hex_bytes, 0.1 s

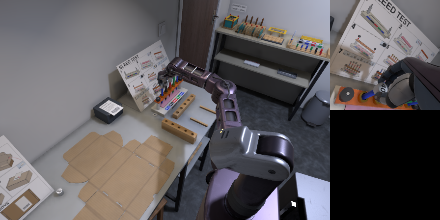R 5 666 910, 0 100 3, -52 -3 85, 14, tips 13 26 105, 21 52 105, 5 53 105, -8 35 47, -18 35 43. Base. Camera 843, 2 69 73, 100 -3 0

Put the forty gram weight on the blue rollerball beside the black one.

805801812800800800FFF800800800800800800800800800800800800800800800800800800
